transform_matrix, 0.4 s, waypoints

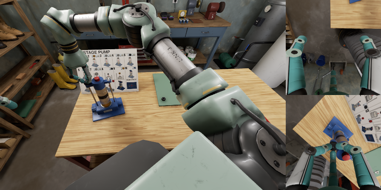R 603 -62 270, 0 0 -100, -12 -99 0, 14, tips 0 -13 146, 14 8 146, -15 7 146. L 438 217 395, 0 0 -100, 0 -100 0, 142, tips 0 82 147, 71 -41 147, -71 -41 147. Base. Head -35 48. Camera 92 -44 639, 55 -38 -74, -57 -82 0
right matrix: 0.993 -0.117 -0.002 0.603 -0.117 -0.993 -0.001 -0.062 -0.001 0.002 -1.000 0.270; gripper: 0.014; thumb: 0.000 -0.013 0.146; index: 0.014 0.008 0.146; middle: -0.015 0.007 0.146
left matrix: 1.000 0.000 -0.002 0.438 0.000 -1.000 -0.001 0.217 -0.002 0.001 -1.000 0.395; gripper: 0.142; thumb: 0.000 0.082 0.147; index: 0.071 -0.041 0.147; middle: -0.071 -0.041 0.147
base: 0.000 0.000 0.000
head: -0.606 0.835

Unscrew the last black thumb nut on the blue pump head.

right matrix: 0.539 0.842 0.000 0.603 0.842 -0.539 -0.004 -0.062 -0.004 0.002 -1.000 0.268; gripper: 0.001; thumb: 0.000 0.001 0.138; index: -0.006 -0.003 0.134; middle: 0.006 -0.004 0.134
left matrix: 1.000 0.000 -0.001 0.438 0.000 -1.000 0.000 0.216 -0.001 0.000 -1.000 0.395
base: 0.000 0.000 0.001
head: -0.601 0.834
